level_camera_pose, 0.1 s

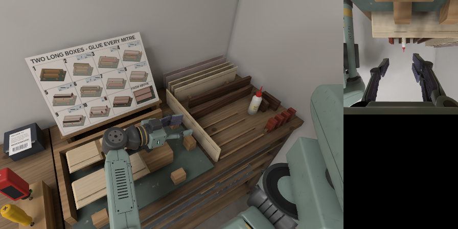R 34 519 451, 84 26 47, -49 0 87, 58. Base. Camera 693, -1 71 70, 100 1 0
R509630363584526547451500587058 B500500500

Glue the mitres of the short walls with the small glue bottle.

R521630371584526548451500587058
